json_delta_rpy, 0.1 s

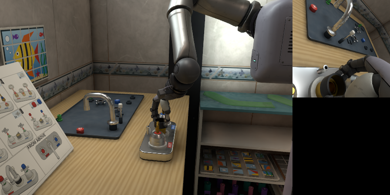R 384 7 75, 0 0 -100, 68 -74 0, 36, tips 13 15 105, 20 64 105, 5 64 105, -9 36 47. Base. Camera 291 809 396, 17 -94 -29, -98 -18 1

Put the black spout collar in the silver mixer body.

{"arm": {"position": {"x": -0.1, "y": -1.3, "z": -0.6}, "grip": 0.26}}
